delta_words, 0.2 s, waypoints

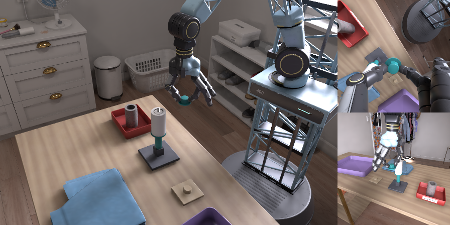R 72 648 998, 6 100 0, 99 -6 -12, 26, tips 0 -27 175, 30 108 171, 0 22 177, -30 95 176. Camera 907, 1 59 81, 100 -1 0

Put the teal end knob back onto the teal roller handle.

R left 33 up 78 near 19 ccw 15 close 14t500513496i500501499m500480493r500500500
